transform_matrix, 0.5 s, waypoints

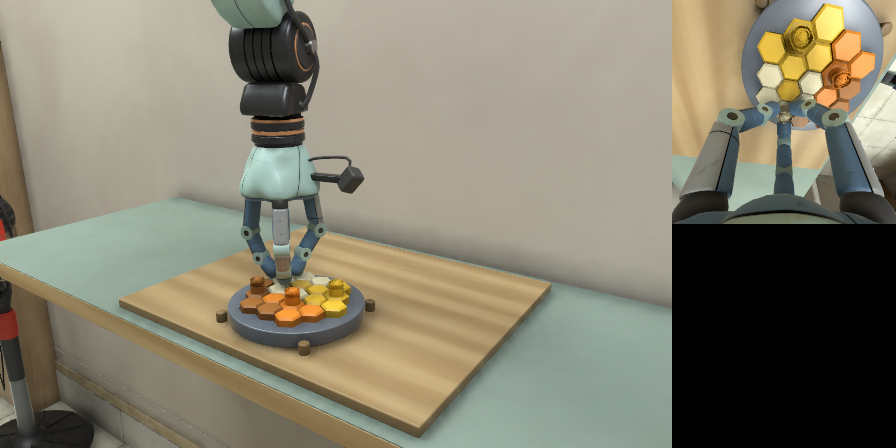R 498 124 55, 0 -1 -100, -95 30 -1, 14, tips 0 -14 147, 13 8 147, -14 8 147. Camera 56 -319 303, 74 61 -30, 63 -77 -1
matrix: -0.299 -0.954 0.004 0.498 -0.954 0.299 -0.012 0.124 0.010 -0.007 -1.000 0.055; gripper: 0.014; thumb: 0.000 -0.014 0.147; index: 0.013 0.008 0.147; middle: -0.014 0.008 0.147

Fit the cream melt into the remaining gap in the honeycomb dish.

matrix: -0.299 -0.954 0.004 0.496 -0.954 0.299 -0.012 0.124 0.010 -0.007 -1.000 0.095; gripper: 0.070; thumb: 0.000 -0.043 0.146; index: 0.038 0.022 0.147; middle: -0.038 0.022 0.147
